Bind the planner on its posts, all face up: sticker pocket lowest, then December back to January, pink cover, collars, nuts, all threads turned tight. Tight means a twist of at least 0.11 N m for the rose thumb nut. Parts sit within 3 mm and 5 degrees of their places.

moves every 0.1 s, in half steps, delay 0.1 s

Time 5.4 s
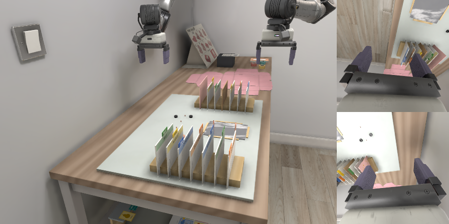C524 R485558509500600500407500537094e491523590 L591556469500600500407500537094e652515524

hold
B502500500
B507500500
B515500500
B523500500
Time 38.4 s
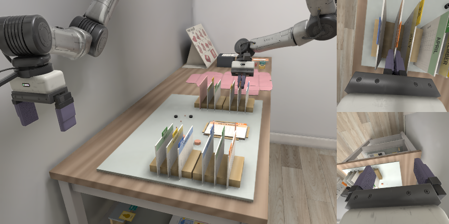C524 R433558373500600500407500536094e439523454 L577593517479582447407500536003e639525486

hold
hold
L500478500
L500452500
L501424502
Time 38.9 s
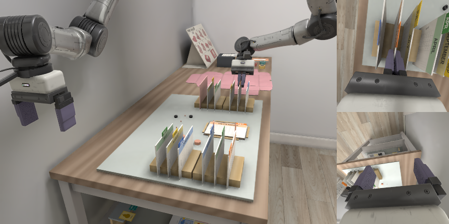C524 R433558373500600500407500536094e439523454 L577590517479582447407500536002e640525486

L500406500497502499500e526478503
L500412500488510495500e518484505
L498426496480520492500e508490507
L497444490475524490500e509488509
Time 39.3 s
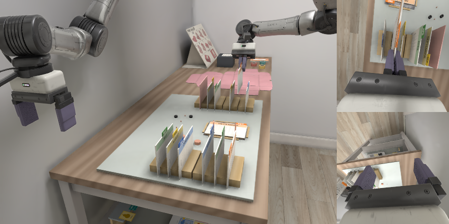C524 R433558373500600500407500536094e439523454 L577572517478580444409504541002e645521487

L497458484474526488500e513482514
L495470476474526488500e513486505
L494476470474526488500
L490482462472526489500
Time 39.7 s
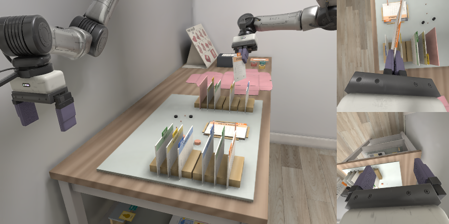C524 R433558374500600500407500536094e439523454 L576563514474572436418518554002e648518488

L490488456475526490500
L489492450475526490500
L487498446475526490500
L485504443475526490500
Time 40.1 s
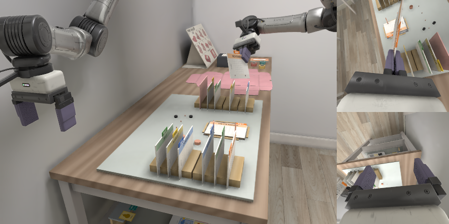C524 R433558373500600500407500536094e439523454 L574560504465561428432536564002e650518482

L485508438474526488500
L486512435474526488500e504510445
L484516436475526490500e502510441
L484520435475526490500e503506443
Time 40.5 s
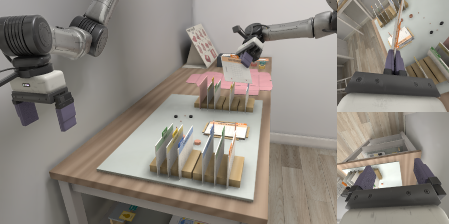C524 R433558374500600500407500536094e439523454 L570562489454548426451556567002e651520472

L484522435476526487500e502504445
L484526436476526487500
L483528439475526490500
L483530442475526490500
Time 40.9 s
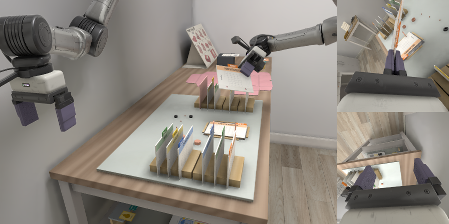C524 R433558373500600500407500536094e439523454 L567568475443539428470572562002e651521460

L483532442476526487500
L484534445476526487500
L485534452475526490500
L484534459475526490500
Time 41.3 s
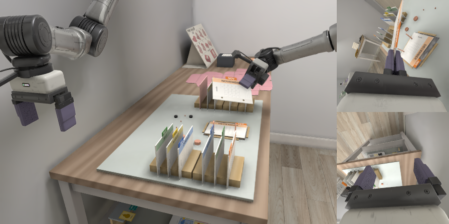C524 R433558373500600500407500536094e439523454 L563575462432531433488585551002e651521449

L485534465476526487500
L487534473476524487500
L488534479477524489500e483508470
L490532489483520493500e481510476
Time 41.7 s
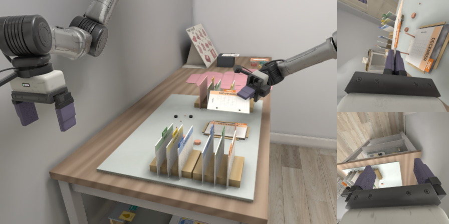C524 R433558373500600500407500536094e439523454 L560582455422525442504594535002e648522442

L492528493488514495500
L497528499494506496500
L500528500
L500516500
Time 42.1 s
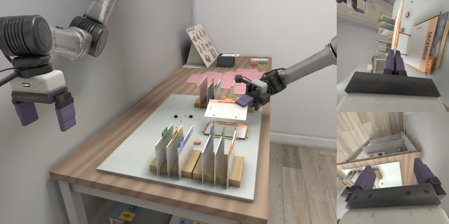C524 R433558373500600500407500536094e439523454 L558589454418523447510596526002e644524439

L499504498500500500500
hold
L500500500
hold
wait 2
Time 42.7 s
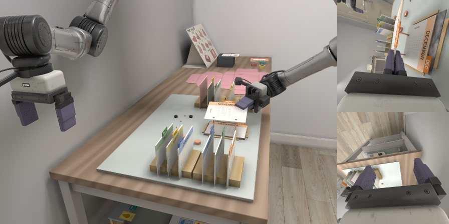C524 R433558373500600500407500536094e439523454 L558590454418523447510596526002e643525439

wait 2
L500508500
L501514497500502500500
L499518498
L499520498
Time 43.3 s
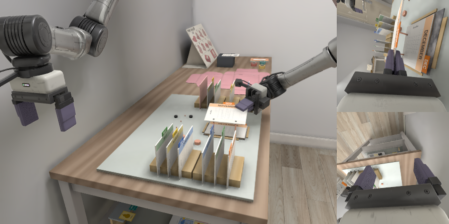C524 R433558374500600500407500536094e439523454 L558592454418523448510596526002e643526439

L500530500
L500536500
L500534500
L500526500
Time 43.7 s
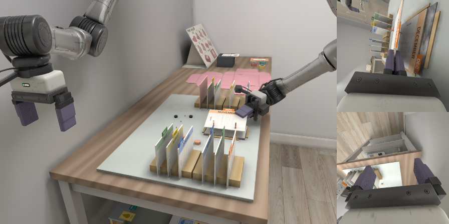C524 R433558373500600500407500536094e439523454 L558599454418523448510596526002e639528441

hold
L500504500
hold
L500500500
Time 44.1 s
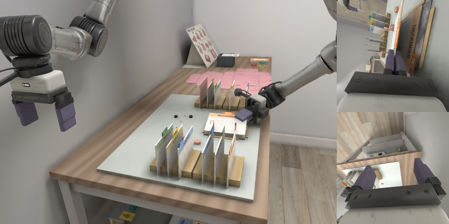C524 R433558373500600500407500536094e439523454 L558602454418523448511596526002e637530442

L500498500500500500515
hold
hold
hold
hold
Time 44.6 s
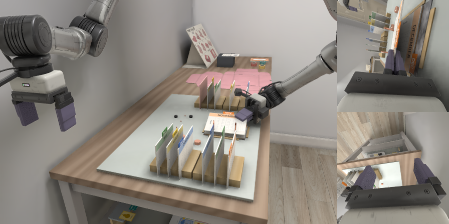C524 R433558373500600500407500536094e439523454 L558601454418523448511596526006e638530442

hold
L504500503
L517500512
L535500521
